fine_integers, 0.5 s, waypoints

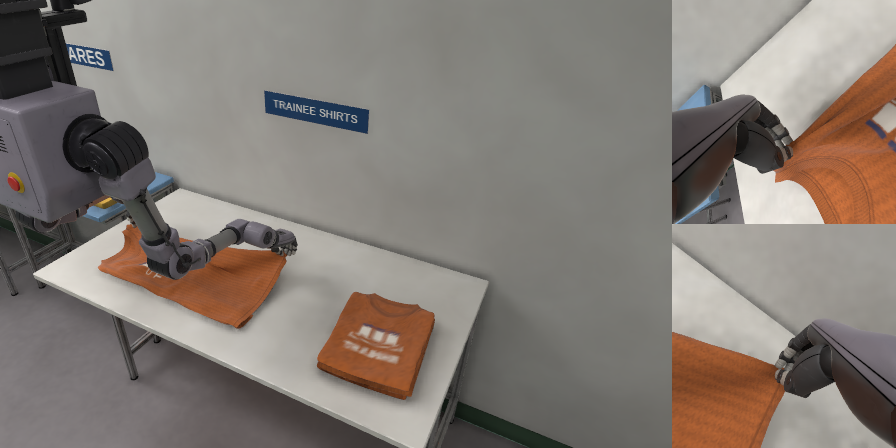R 569 -267 901, 23 1 -97, 97 0 23, 0, tips 16 44 122, 21 59 125, 5 59 125, -11 54 122, -30 55 110. L 462 337 892, -24 0 -97, -97 0 24, 0, tips 15 -43 122, 21 -58 125, 5 -57 125, -11 -53 122, -29 -53 109. Base. Camera -583 -1060 1900, 76 38 -53, 46 -89 2
56894,-26675,90051,20968,21075,2470,0,1600,4404,12160,2150,5888,12499,500,5919,12520,-1136,5382,12172,-2968,5478,10954,46227,33725,89163,20919,-20901,-2625,0,1545,-4319,12219,2141,-5808,12524,500,-5723,12529,-1129,-5318,12222,-2941,-5344,10887,0,0,0

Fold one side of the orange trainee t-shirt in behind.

59582,-26764,86091,20643,20777,2990,0,1893,6566,11056,2044,4316,11860,500,5102,12171,-1145,5376,12174,-2987,5470,10955,47257,33714,87983,20927,-20917,-2610,0,1854,-6670,11014,2041,-4098,11812,500,-4835,12119,-1140,-5231,12188,-2960,-5336,10889,-11,0,0
